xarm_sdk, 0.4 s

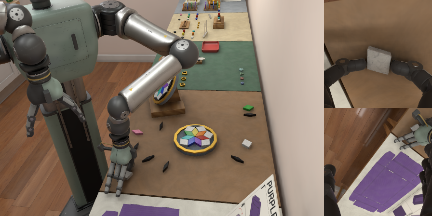R 398 -105 328, 0 0 -100, 0 100 0, 126, tips 0 -75 145, 23 74 147, 0 74 147, -23 74 147. L 409 68 8, 4 -6 -100, -62 78 -7, 32, tips 0 26 129, 23 -100 131, 0 -23 130, -23 -102 130. Base. Camera 1191 -153 851, -73 37 -57, 50 86 -8
right.set_servo_cartesian([398.0, -104.5, 327.5, -180.0, -0.1, 179.9])
right.set_gripper_position(850)
right.move_thumb(0.0, -75.3, 145.1)
right.move_index(23.0, 73.6, 146.7)
right.move_middle(0.0, 73.6, 146.7)
right.move_ring(-23.0, 73.6, 146.7)
left.set_servo_cartesian([409.0, 67.8, 7.8, -176.1, -0.1, -141.6])
left.set_gripper_position(216)
left.move_thumb(0.0, 26.5, 128.5)
left.move_index(23.0, -100.2, 131.4)
left.move_middle(0.0, -23.3, 129.8)
left.move_ring(-23.0, -102.2, 129.6)
base.move(0.0, 0.0, 0.0)

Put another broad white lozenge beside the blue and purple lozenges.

right.set_servo_cartesian([397.7, -104.6, 327.6, -180.0, -0.1, 179.9])
left.set_servo_cartesian([409.0, 67.4, 6.1, -176.0, -0.1, -141.6])
left.set_gripper_position(176)
left.move_thumb(0.0, 21.9, 129.3)
left.move_index(23.0, -103.3, 128.4)
left.move_middle(0.0, -19.6, 130.6)
left.move_ring(-23.0, -102.4, 128.7)
base.move(-0.1, 0.0, 0.0)
